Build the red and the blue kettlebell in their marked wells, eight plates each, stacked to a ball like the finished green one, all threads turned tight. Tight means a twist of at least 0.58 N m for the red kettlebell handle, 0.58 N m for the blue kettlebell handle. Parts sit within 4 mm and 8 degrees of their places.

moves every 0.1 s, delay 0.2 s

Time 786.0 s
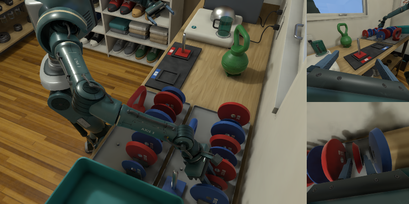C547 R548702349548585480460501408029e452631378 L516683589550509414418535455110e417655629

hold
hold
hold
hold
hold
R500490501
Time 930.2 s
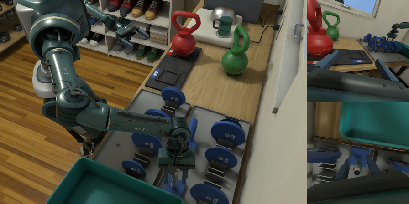C547 R516700347499597476400500503047e444627366 L483684531573510433432501426110e384666615

R500500500500500500460
R500500500500500500460
R500500500500500500460
R500500500500500500465
hold
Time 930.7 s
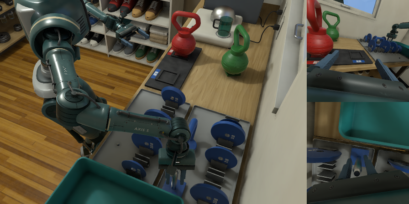C547 R516700347499597476400500503026e444627366 L483684532573510433432501426110e384666615

hold
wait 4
R500489500
R500478500
R501464500
R499455503500499499500
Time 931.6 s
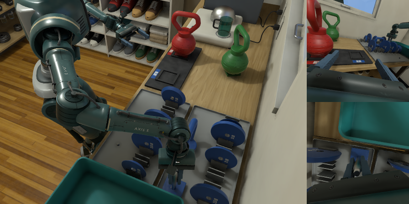C547 R516698347499597476400499503018e443627366 L483684531573510433432501426110e384666615

R498450510500493500500
R495451520501486501500
R494458533502484502500
R492466543502484501500
R492474550502484501500
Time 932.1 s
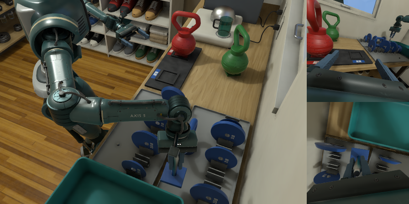C547 R515675353501597476401499490018e439624364 L483684531573510433432501426110e384666615

R492480553501485501500
R495484556501486500500
R497487557502486500500
R499489558502485500500
R501492558501485500500e520496507 Le500500500
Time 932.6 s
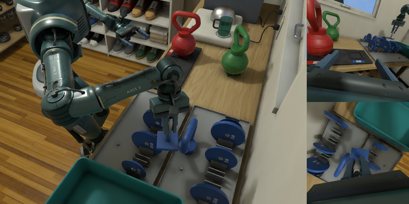C547 R512664379506598479407498463018e440624364 L483684531573510433432501426110e384666615

R502495558501485500500
R503495558501485499500
R502498558501485500500
R503499558501486500500
R503500557501486500500
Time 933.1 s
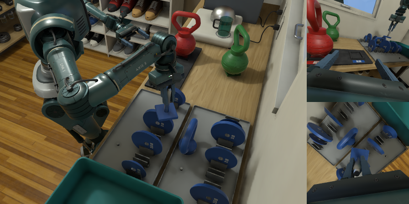C547 R512661409512598484421499439018e452622370 L483684531573510433432501426110e384666615

R503501557501485499500e532494523
R502502557500485499500e531493524
R501503557500486499500e532496528
R502505556500486499500e532499532
R503508555500486499500e530499534
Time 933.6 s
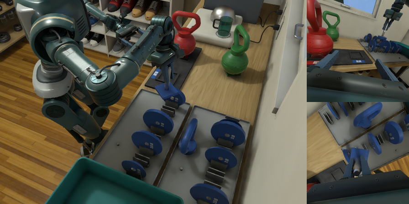C547 R514663439516598488440500420018e470620383 L483684531573510433432501426110e384666615

R503510555500486499500e529500538
R503513554500486500500e526501538
R505516553500486499500
R506519551500485499500
R506524549500485499500
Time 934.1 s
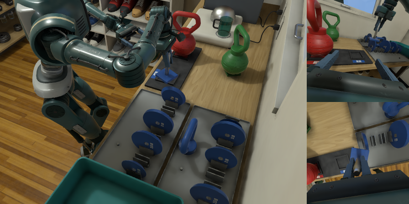C547 R516669468520598492462500408018e485621403 L483684532573510433432501426110e384666615

R506528547500485498500
R505534542499484498500
R505535535499485498500
R503523520500491499500
R501507506
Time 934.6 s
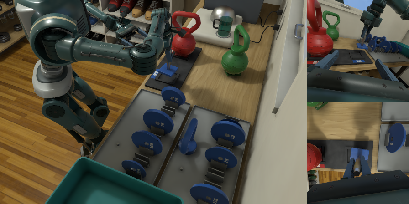C547 R519685493524597497489500401018e492629422 L483684532573510433432501426110e384666615

R500498499500499500500
hold
hold
hold
hold
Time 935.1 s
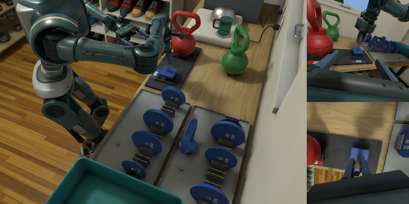C547 R519690496525597499495500400018e492630423 L483684532573510433432501426110e384666615

R500497500
R500496500
hold
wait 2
R499502502499500503500
R499506503498500506500
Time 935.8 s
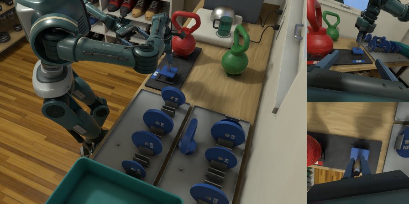C547 R520689496525597499495500400018e492630423 L483684532573510433432501426110e384666615

R500508504497499507500e502501512
R500508503497499506500e502501513
R500507502498500504500e501502508
R500506501499500502500e500504504
R503503501e500503503
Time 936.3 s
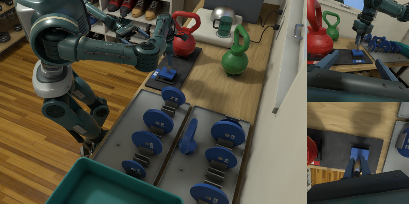C547 R520694498515599495496495400018e493631428 L483684532573510433432501426110e384666615

R504500502e501498505
R504498502
R502498501500500499500
R499499500502500496500
R496501499503500493500
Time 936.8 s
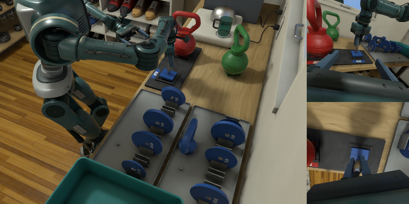C547 R521696498514599494496494400018e493632430 L483684532573510433432501426110e384666615

R494503498503500493500
R494505498503500494500
R495503499502500496500
hold
hold
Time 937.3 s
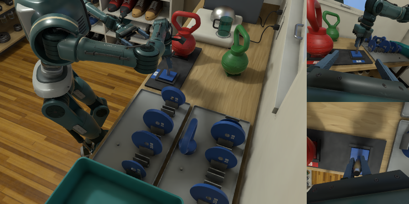C547 R519698498524597499496500400018e492633425 L483684532573510433432501426110e384666615

hold
R499501500500500501516
hold
hold
hold
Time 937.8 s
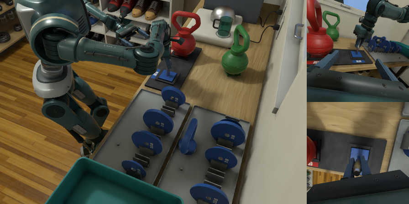C547 R519698498524597499496500400025e492633425 L483684532573510433432501426110e384666615

R500493500
R500480500
R500466500
R500457499
R500459499501504500500
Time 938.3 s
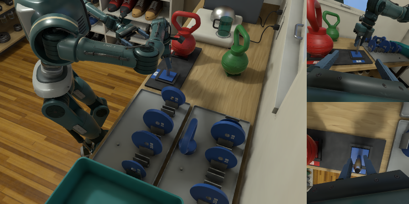C547 R519692498524597499496500400034e492629425 L483684532573510433432501426110e384666615

R500472500503512500500
R501483498504517500500
R502487496505519499500
R503487493505519499500
R504487491506519499500e498492492
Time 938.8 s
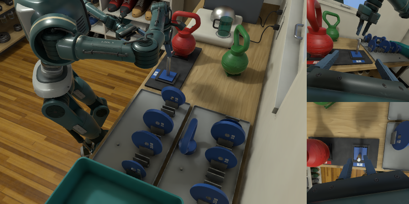C547 R519676497524597499478504403034e492624423 L483684532573510433432501426110e384666615

R505488489506519500500e498493491
R505489487505519500500
R506490485505519500500
R507490483505519499500
R508490482505519499500
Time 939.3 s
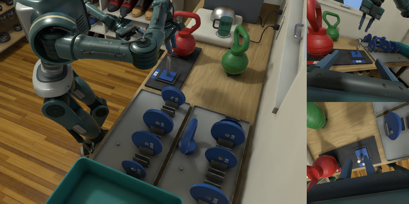C547 R521670492525597500446514417034e491621418 L483684531573510433432501426110e384666615

R508491481505519499500
R509492480505519499500
R509492479505519499500
R509493479506519499500
R509494478506519499500
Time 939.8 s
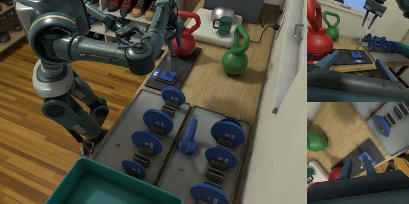C547 R526665482527596500421522443034e488621409 L483684532573510433432501426110e384666615

R510496478505519499500
R511496478505518499500
R511496478505518499500
R511497477505519499500
R511498476505519499500e491498485
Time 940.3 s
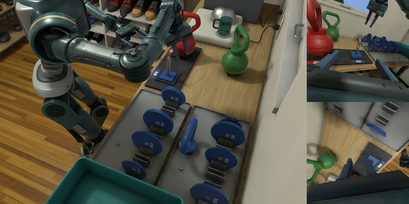C547 R531662470529596500407528475034e484622401 L483684532573510433432501426110e384666615

R511498476505519498500
R511498477505519498500
R512499478506519498500
R512501477506519499500
R512502476505519499500
